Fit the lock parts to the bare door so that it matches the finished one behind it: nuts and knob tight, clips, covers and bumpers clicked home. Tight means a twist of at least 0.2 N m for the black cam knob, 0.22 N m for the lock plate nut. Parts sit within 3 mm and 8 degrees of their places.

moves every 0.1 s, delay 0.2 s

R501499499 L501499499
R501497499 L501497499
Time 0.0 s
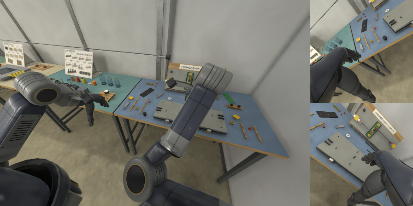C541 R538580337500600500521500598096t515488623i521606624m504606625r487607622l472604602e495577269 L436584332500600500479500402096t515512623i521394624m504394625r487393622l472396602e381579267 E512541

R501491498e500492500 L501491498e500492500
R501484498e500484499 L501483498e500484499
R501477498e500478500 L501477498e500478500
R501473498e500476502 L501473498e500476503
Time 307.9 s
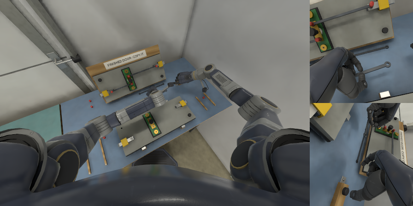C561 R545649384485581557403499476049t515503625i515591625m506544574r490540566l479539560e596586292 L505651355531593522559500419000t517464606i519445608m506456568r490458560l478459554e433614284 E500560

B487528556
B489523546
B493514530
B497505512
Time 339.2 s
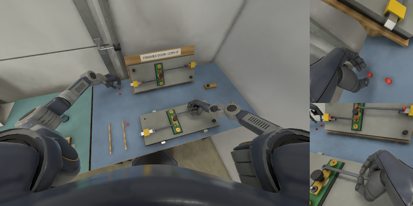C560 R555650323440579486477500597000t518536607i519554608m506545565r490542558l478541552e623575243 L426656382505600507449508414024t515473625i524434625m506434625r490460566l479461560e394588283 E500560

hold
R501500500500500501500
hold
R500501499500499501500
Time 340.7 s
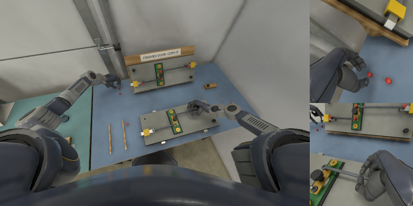C560 R555651323438577485477500597000t518536607i519554608m506545565r490542558l478541552e623577243 L426656382505600507449508414024t515473625i524434625m506434625r490460566l479461560e394588283 E500560

R501500499500499499500
hold
R501500500
R501500500501501499500
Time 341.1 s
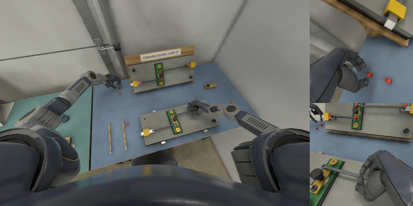C560 R555651323440579485476501597000t518536607i519554608m506545565r490542558l478541552e623577244 L426656382505600507449508414024t515473625i524434625m506434625r490460566l479461560e394588284 E500560

hold
R499500499
hold
R499500499500500499500
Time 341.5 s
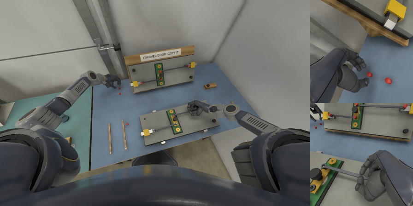C560 R555652323441579486477500597000t518536607i519554608m506545565r490542558l478541552e623577243 L426656382505600507449508414024t515473625i524434625m506434625r490460566l479461560e394588283 E500560

R500501498500500498500
hold
hold
R500499499
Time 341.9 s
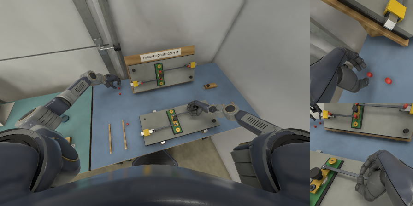C560 R555652323442580486477501597000t518536607i519554608m506545565r490542558l478541552e623576244 L426656382505600507449508414024t515473625i524434625m506434625r490460566l479461560e394588283 E500560

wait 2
R500502499
R500504499501500500500
hold
R500500499
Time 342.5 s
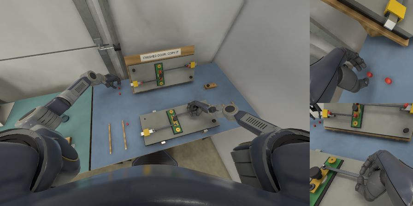C560 R555653323442581486477500597000t518536607i519554608m506545565r490542558l478541552e623577244 L426656382505600507449508414024t515473625i524434625m506434625r490460566l479461560e394588283 E500560

hold
hold
Rt501503498i500498499
Rt501500500i500499500
Rt500498500i500502500
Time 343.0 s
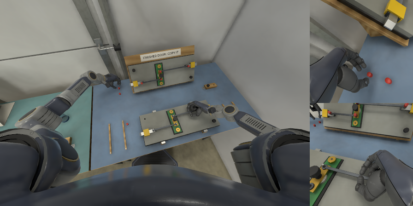C560 R555654323442581486477500597000t518536607i519554608m506545565r490542558l478541552e623577244 L426656382505600507449508414024t515473625i524434625m506434625r490460566l479461560e394588283 E500560

Rt500497500i500503500
Rt500495500i500505500
Rt500493501i499509500m500499504r500498503l500498502
Rt500496500m500500506r500499505l500498503
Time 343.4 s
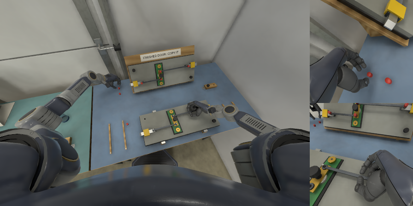C560 R555653323442581486477500597003t518533606i519557608m506545565r490542558l478541552e623577244 L426656382505600507449508414024t515473625i524434625m506434625r490460566l479461560e394588283 E500560

Rm500500506l500499503
Rm500500506r500500504
Rt499500500l501500502
R500498499r500500502
